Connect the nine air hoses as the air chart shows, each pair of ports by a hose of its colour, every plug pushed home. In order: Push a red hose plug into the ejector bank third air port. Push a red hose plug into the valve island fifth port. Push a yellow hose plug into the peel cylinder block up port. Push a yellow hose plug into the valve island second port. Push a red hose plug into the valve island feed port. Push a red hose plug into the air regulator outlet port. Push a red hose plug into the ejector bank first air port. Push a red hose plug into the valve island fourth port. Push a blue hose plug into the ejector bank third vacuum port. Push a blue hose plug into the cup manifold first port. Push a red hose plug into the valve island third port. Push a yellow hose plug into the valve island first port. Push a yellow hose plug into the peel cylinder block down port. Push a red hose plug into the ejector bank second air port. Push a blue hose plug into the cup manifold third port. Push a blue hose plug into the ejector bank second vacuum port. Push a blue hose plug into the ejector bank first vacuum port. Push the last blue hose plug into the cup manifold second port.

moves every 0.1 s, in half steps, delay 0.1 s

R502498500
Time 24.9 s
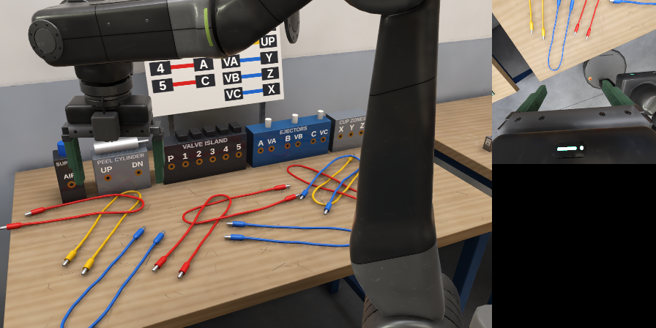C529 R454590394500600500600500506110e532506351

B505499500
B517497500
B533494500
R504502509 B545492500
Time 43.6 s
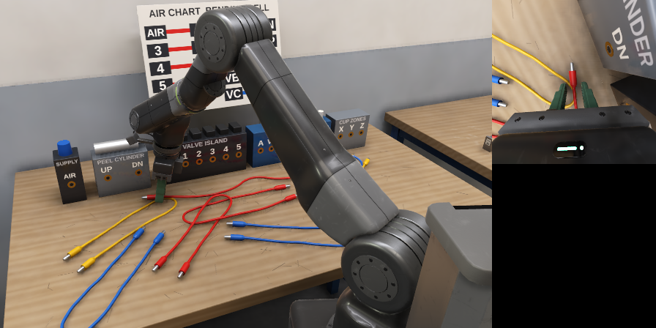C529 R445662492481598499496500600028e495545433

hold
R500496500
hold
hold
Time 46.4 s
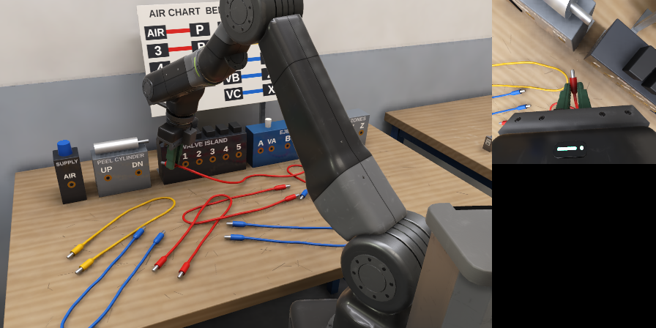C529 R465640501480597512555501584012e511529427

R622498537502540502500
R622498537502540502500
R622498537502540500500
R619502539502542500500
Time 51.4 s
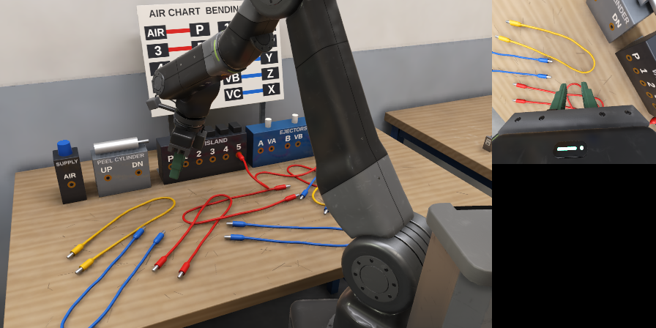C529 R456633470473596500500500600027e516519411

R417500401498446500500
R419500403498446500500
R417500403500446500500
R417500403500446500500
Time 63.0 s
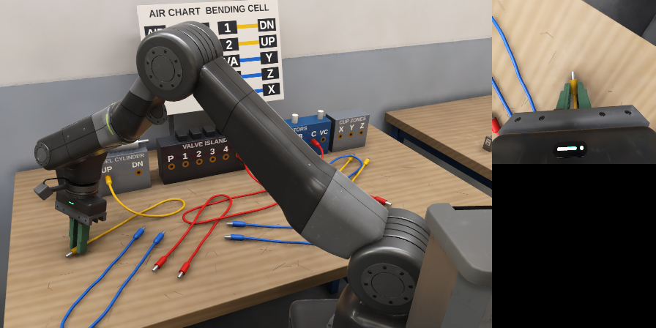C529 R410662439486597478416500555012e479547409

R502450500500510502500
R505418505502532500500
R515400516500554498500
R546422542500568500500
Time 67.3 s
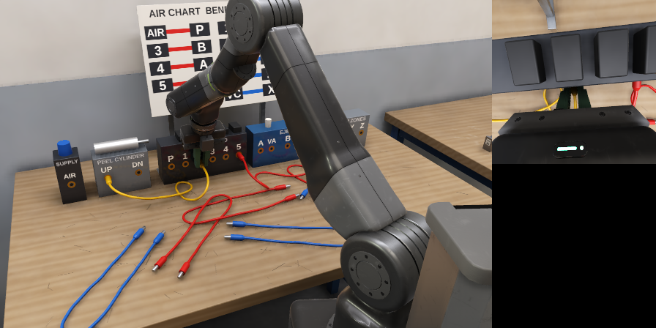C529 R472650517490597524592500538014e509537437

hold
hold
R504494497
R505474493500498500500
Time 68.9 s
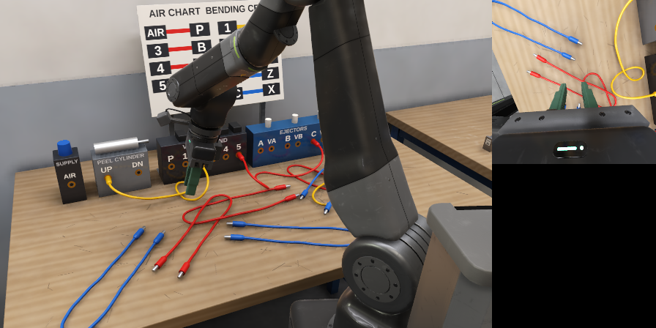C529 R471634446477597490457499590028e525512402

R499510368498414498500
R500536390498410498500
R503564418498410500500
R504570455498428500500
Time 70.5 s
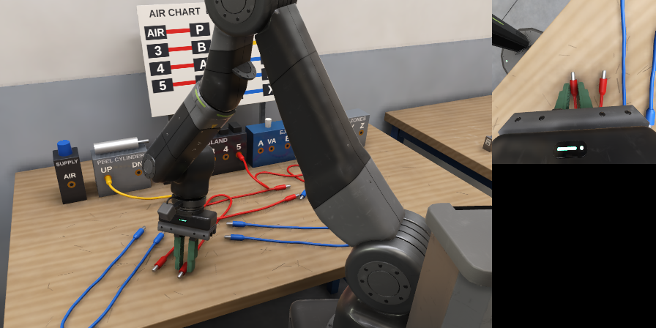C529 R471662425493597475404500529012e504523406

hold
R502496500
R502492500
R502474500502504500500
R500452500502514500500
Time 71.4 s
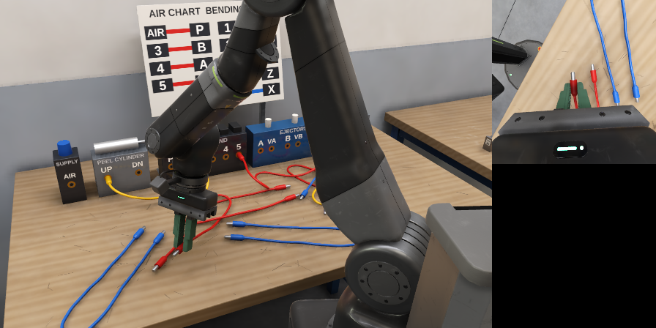C529 R470644427484597481421500561012e520513398

R480480603498590500500
R479494618500590500500
R479498622502590500500
R480498624502592500500
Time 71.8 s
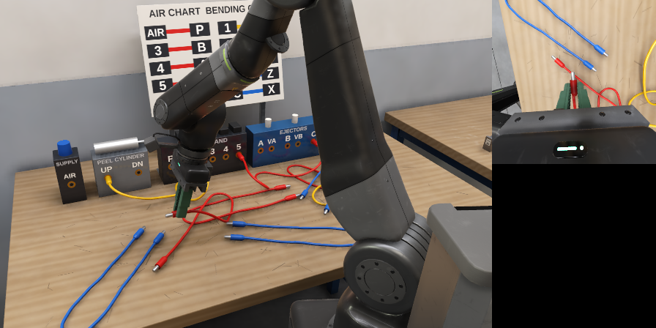C529 R466640450475597493477501597012e519515406

R482500623502592500500
R482500623502590500500
R483502621502590500500
R483506619502590500500
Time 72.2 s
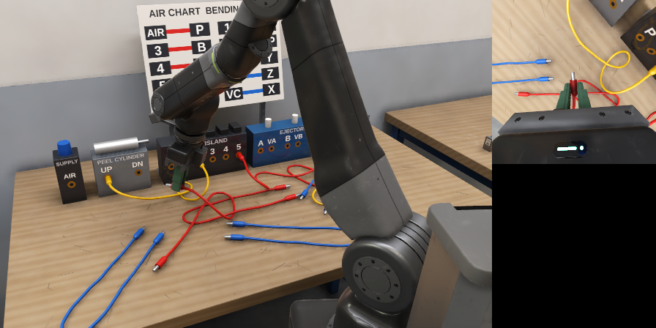C529 R461640477478597511545501590012e513522416

R483524607502588500500
R482542591502582500500
R481544566504556501500
R487534541502528502500
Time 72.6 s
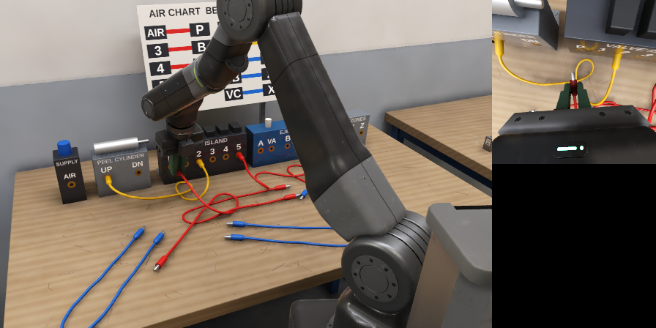C529 R457647500489597522589500546012e504534427

R493518519502510500500
hold
R500498498500500500500
hold
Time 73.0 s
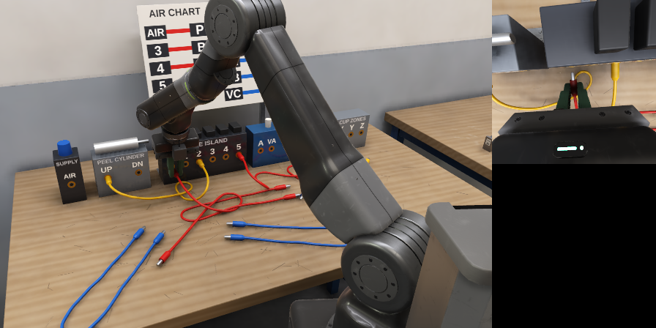C529 R456650504491597524592499539012e502537429

hold
R501500504500502502500
R498498511
R495498515
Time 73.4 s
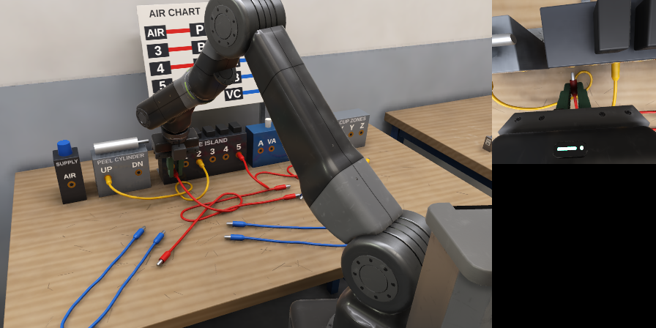C529 R455650505490597524592500538012e501537430

R493498518
R493498519
R492500522
R493500518
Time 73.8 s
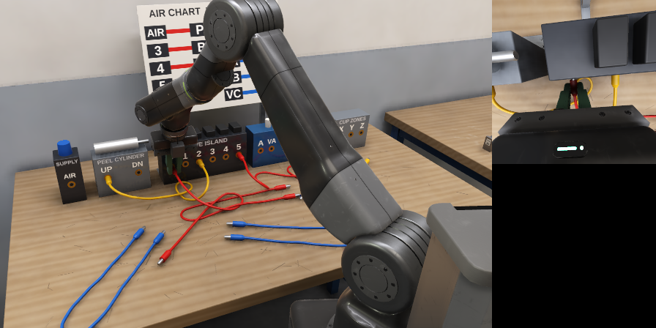C529 R454650509490597523592500538012e500540432

R495500515
R496500513502500502500
R497500509
R500500502
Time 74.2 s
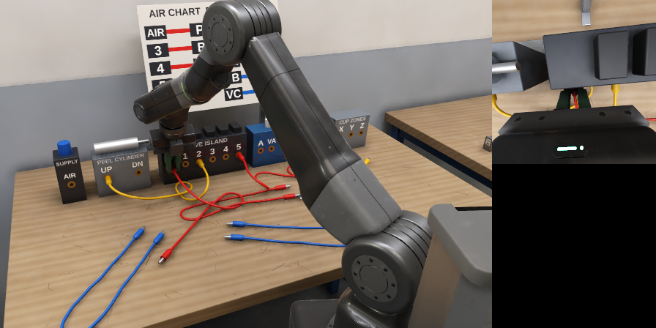C529 R453650510491597523592500538012e500541433

R503500495
hold
hold
R503500495500500500516
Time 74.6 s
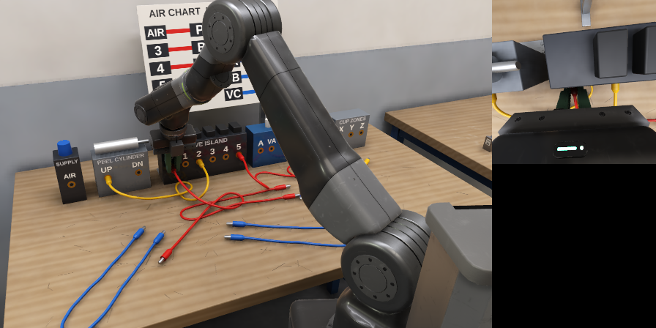C529 R453650510490597524592500538012e500540432

hold
hold
hold
hold
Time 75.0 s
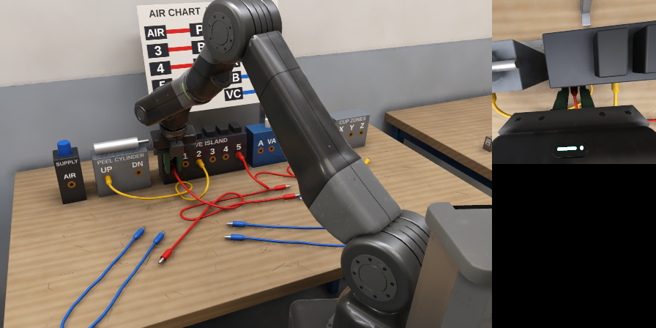C529 R453651509490596524592500538028e500540432

hold
R502492498
R505472493500498500500
R507446482500488500500
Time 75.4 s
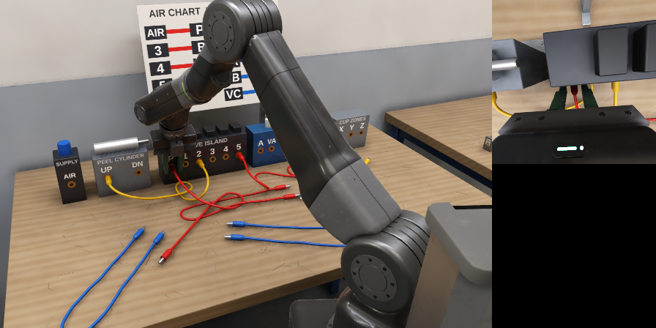C529 R453648509490597524592500539028e501538431

R513426459500460500500
R514420432500432500500
R513444402500414500500
R509476379500406500500
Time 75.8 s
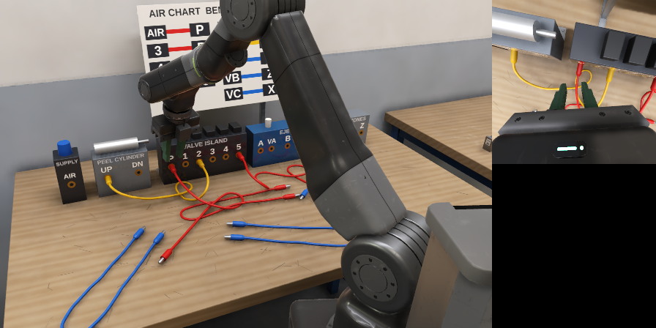C529 R456634495480596517566500575028e511526421

R507494369500404500500
R508500364498404498500
R510502362498404498500
R510504362498404500500
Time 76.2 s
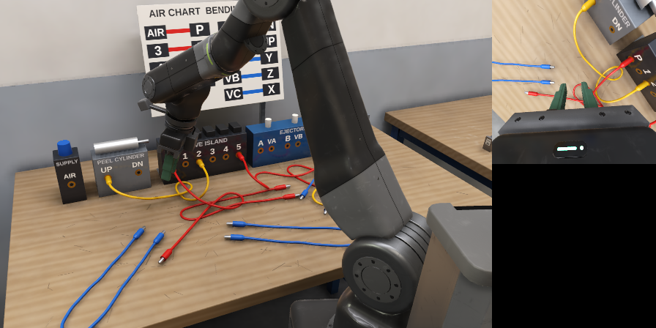C529 R457633466474597500499500600028e517518409

R510506366498402500500
R510514374498402500500
R510538401500404500500
R510562431500408500500
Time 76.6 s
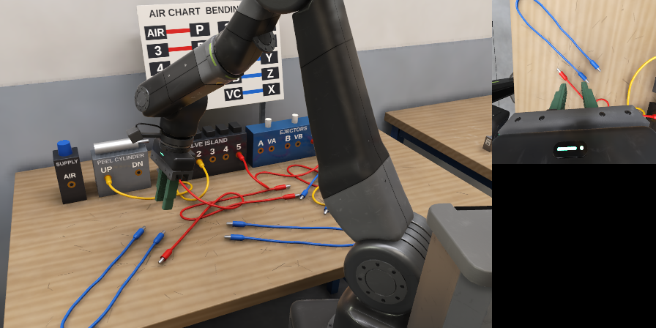C529 R459640438482597482426499567028e516515402

R508568464498426498500
R506558487498448498500
R505532495498472500500
hold
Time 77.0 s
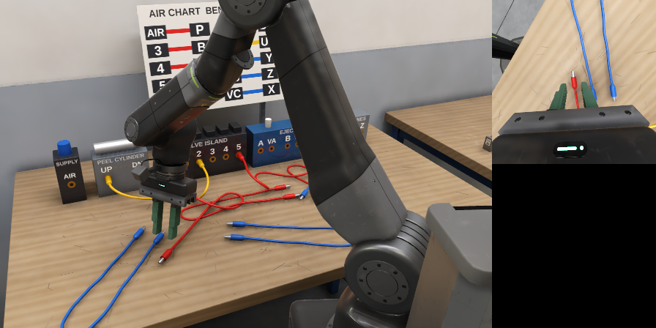C529 R460650435490596476408501540028e507521406

hold
hold
R502524502502500500500
R502550502
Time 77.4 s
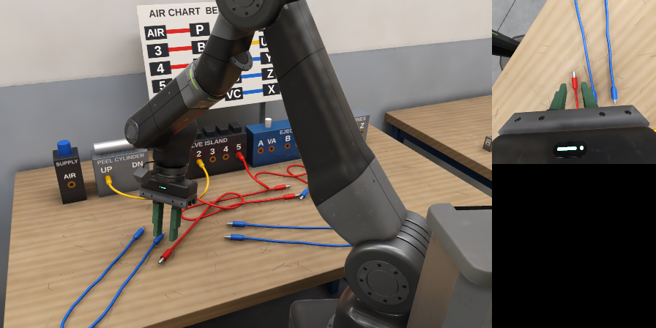C529 R460652435490597476408500540028e506522407

R500558500
R502550500502500502472
R502530500
R502508500500500500500
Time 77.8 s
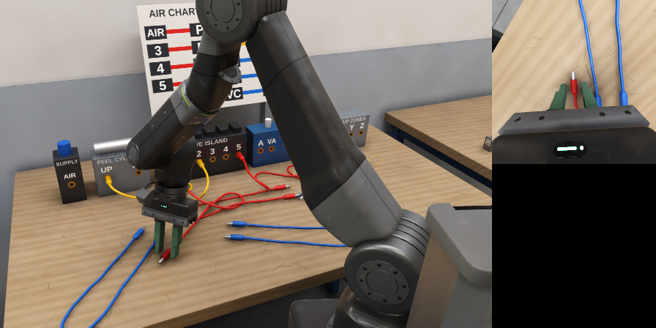C529 R460662435490597477408500539028e500527410

hold
hold
hold
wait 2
R502492500
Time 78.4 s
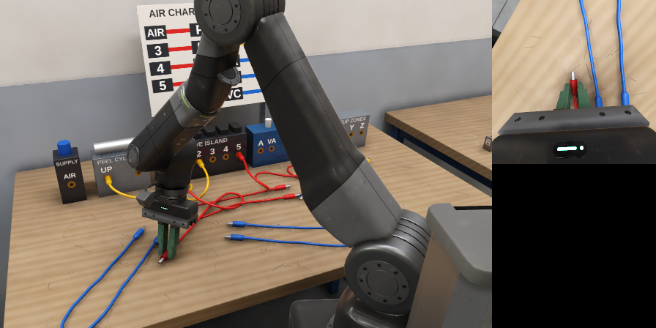C529 R460662435490597477408500539012e500527411

R502474500500504500500
R500452500500512500500
R496424501500536500500
R487408506500560500500
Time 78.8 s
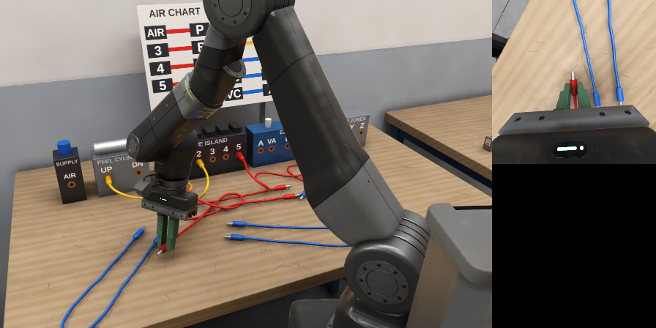C529 R459652436487597478414500552012e506522407

R461424519500576500500
R431452537500586500500
R407478549500588500500
R396492555500586500500
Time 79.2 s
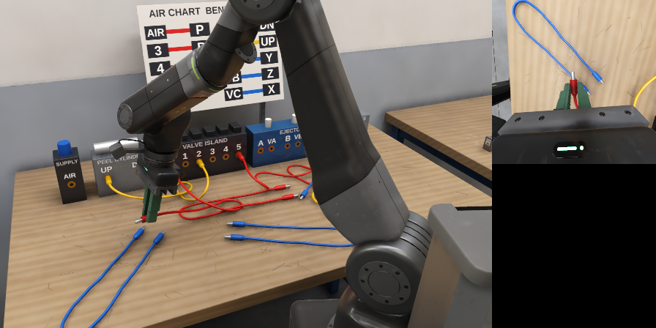C529 R446641443477597490460500592012e508520403

R395498558500586502500
R395500558502586502500
R397498557502586502500
R397498557502588502500
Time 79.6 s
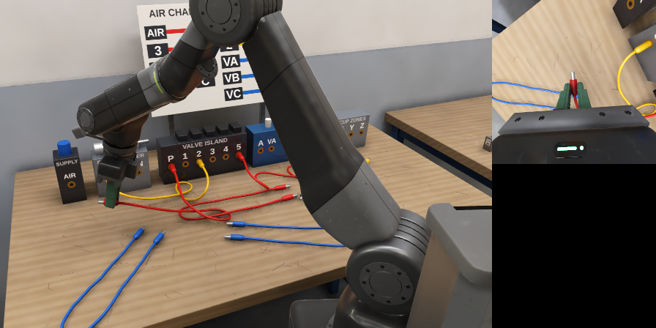C529 R422640456476597506524500597012e495529406

R399502559500588502500
R403508560500586502500
R422526563502586500500
R442542563502580500500
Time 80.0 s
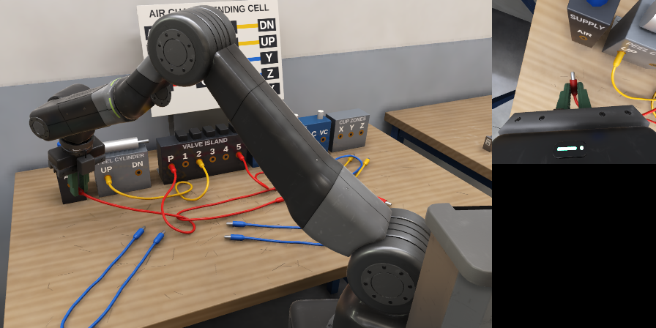C529 R400644471487597521583499556012e479547410

R463542553502554502500
R483532540500528502500
R495516519500510502500
R501504506
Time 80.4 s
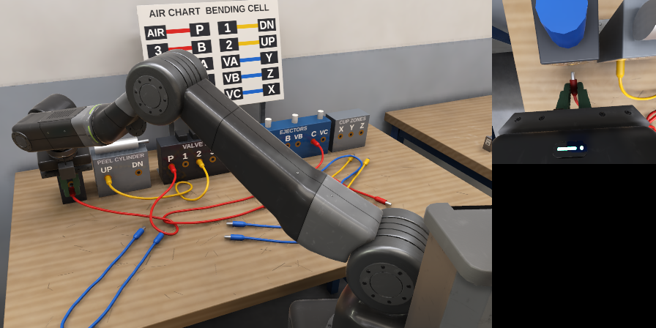C529 R396651478491597523592500539012e472560415

hold
R502498498
hold
hold
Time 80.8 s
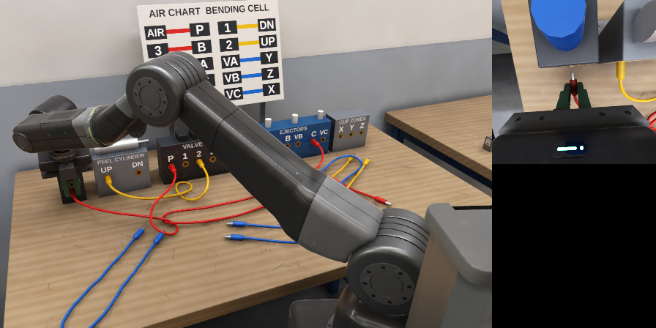C529 R396651478491597523592500539012e472560415

R499496504500502502500
R496496511
R495498515500502500500
R495498517
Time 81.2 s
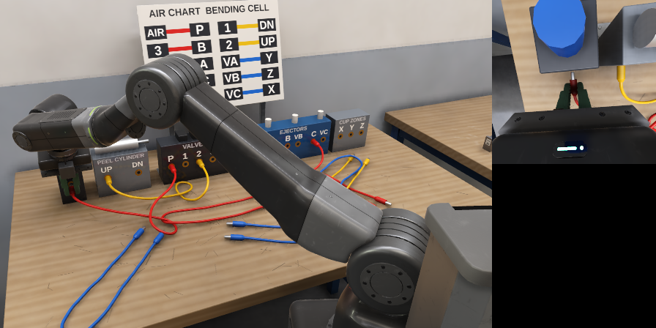C529 R395650481490597523593500538012e471562416

R493498519
R493498519
R493498518
R493500518
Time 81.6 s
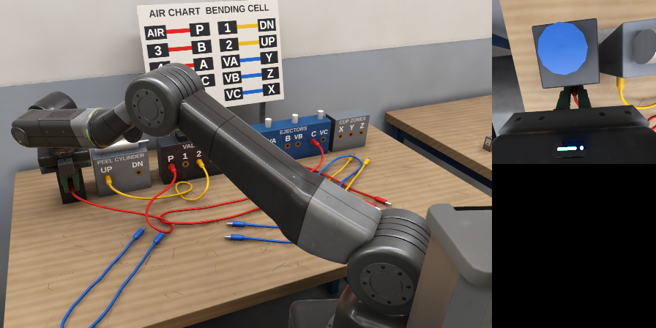C529 R394650484491597523593500537012e470566418

hold
hold
R500500502
R502500498
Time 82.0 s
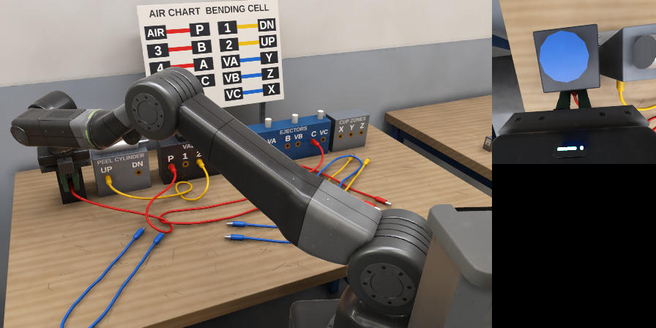C529 R393650484491597523593500537012e470567418

R503498495
hold
R504498497
hold
R504498497500500500515
hold
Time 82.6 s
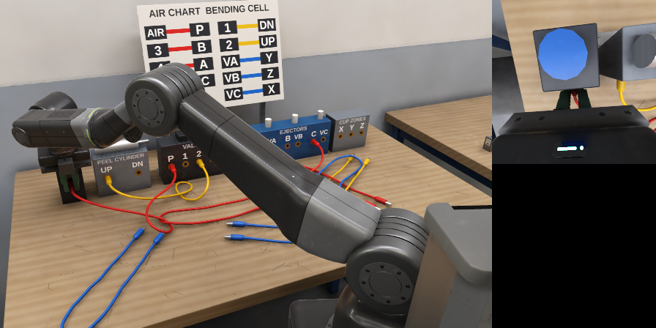C529 R393650484490597524593500538012e470565418

hold
hold
R502494498
R503474493
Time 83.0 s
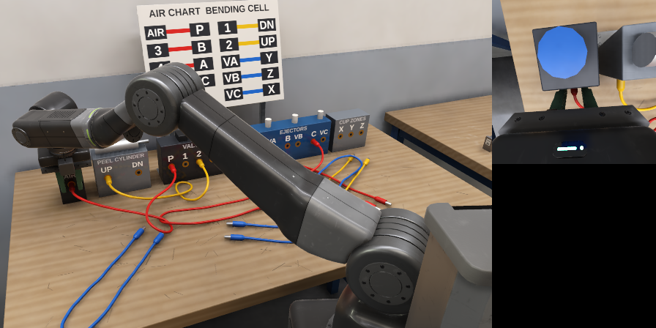C529 R393650484490597523593500538027e470565418

R510450486500504500500
R526426473500516500500
R547418465500528500500
R579440476500534500500
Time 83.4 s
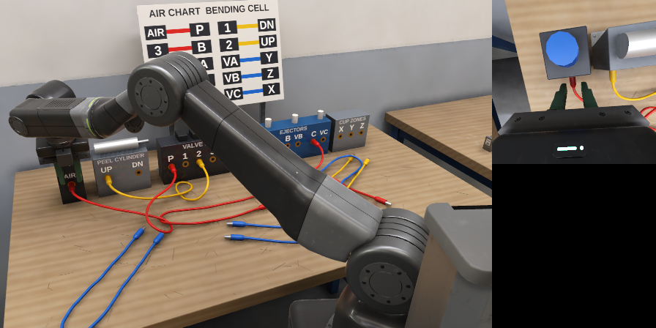C529 R397639480492597524595500530027e475553413

R610472492500538500500
R625492504500538500500
R625498506500536500500
R625500508500536498500
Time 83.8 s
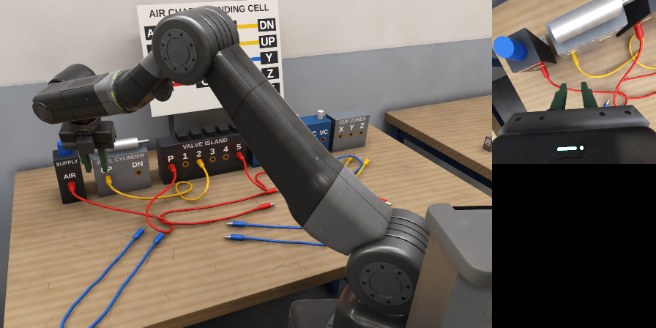C529 R421633479499597526600501502027e489537412

R625500508500536498500
R625500506500536500500
R625500506500536500500
R625498506500534498500
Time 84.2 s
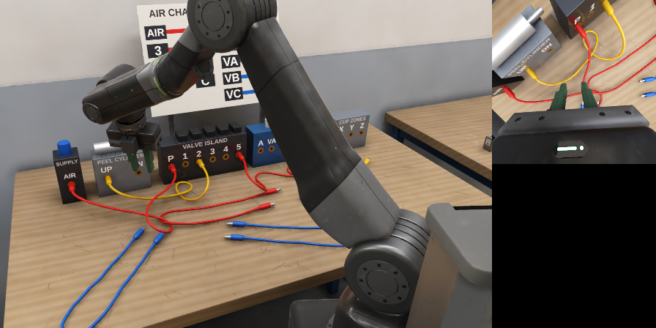C529 R451634481506597525596501472027e502526412

R625500506500534498500
R625500506500536498500
R625500506502536498500
R625500506502536500500
